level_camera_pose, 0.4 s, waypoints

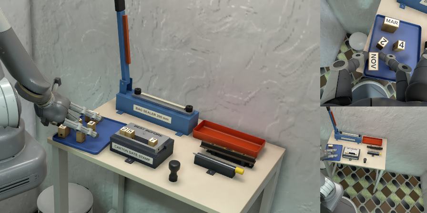R -266 856 1461, 23 78 57, 96 -8 -28, 24, tips 0 -25 175, 30 125 157, 0 22 178, -30 125 157. Base. Camera 903, 3 46 89, 100 -7 0
R434714615523578557596492472024t500500500i500500500m500500500r500500500 B500500500

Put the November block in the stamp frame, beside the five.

R434713615523579557596492473006t500507498i500492507m500488496r500493506
